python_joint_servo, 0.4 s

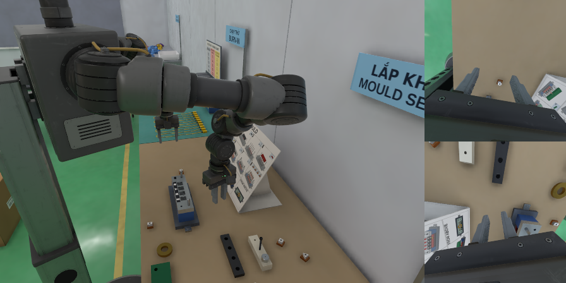R joints 83 27 -124 116 -58 -22 85, 387 -209 130, 0 0 -100, -100 0 0, 26. L joints 86 36 -124 109 -56 -14 48, 440 275 143, 0 0 -100, 93 -37 0, 68. Torso joints 913. Base. Camera -54 -774 728, 52 72 -46, 81 -59 0
right.servo_j([1.440, 0.476, -2.164, 2.027, -1.009, -0.381, 1.476])
right.gripper.move(0.026)
left.servo_j([1.505, 0.631, -2.160, 1.896, -0.982, -0.241, 0.830])
left.gripper.move(0.068)
torso.move(0.913)
base.move(0.000, 0.000, 0.000)

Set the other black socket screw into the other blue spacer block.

right.servo_j([1.459, 0.805, -2.174, 1.962, -0.942, -0.319, 0.806])
left.servo_j([1.504, 0.631, -2.160, 1.894, -0.981, -0.241, 0.828])
